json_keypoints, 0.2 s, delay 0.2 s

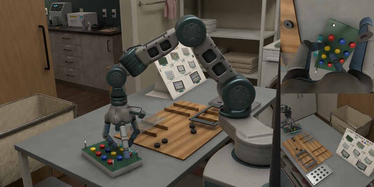R 511 141 61, 0 0 -100, 64 77 0, 30, tips 0 -24 157, 116 0 144, 0 25 158, -117 0 144. Base. Camera -275 959 634, 61 -73 -32, -78 -63 -5
{"arm": {"points": [510.5, 140.9, 181.0, 495.0, 121.5, 60.9, 526.9, 160.3, 61.0], "thumb": [0.0, -24.5, 157.5], "index": [116.4, 0.0, 144.2], "middle": [0.0, 24.7, 157.7], "ring": [-116.9, 0.0, 144.3]}, "base": [0.0, 0.0, 0.000]}

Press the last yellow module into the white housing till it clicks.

{"arm": {"points": [510.4, 141.1, 180.9, 499.9, 127.7, 60.9, 521.9, 154.5, 61.0], "thumb": [0.0, -15.8, 157.5], "index": [123.8, 0.0, 138.1], "middle": [0.0, 16.5, 157.6], "ring": [-124.1, 0.0, 137.8]}}
